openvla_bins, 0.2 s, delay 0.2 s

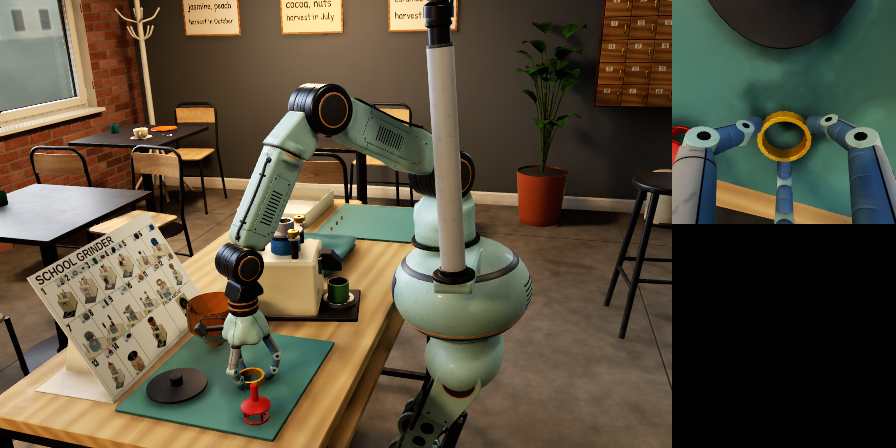R -178 314 1291, 4 95 32, 41 -31 86, 53, tips 0 -34 146, 30 18 146, -30 18 146. Base. Camera 738, -3 -94 -33

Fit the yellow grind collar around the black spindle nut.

128 100 126 128 128 128 68 128 128 128 128 128 128 128 128 128 128 128 128
